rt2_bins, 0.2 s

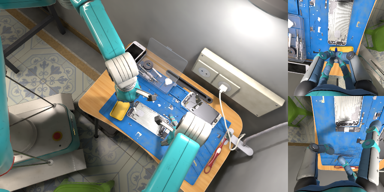R 640 -271 80, 0 0 -100, 99 -14 0, 16, tips 0 -15 111, 93 0 111, 0 14 111, -95 0 110. L 535 -81 98, 8 -5 -100, -1 -100 5, 3, tips 0 8 122, 8 0 123, 0 -8 123, -9 0 123. Base. Camera 474 -329 785, 15 33 -93, 95 -30 5

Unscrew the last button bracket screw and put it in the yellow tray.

0 128 128 128 128 128 128 223 128 128 128 128 128 128 128 128 128 128 128 128 129 128 128 136 123 41 255 128 128 128 128 128 128 128 128 128 128 128 128 128 128 128
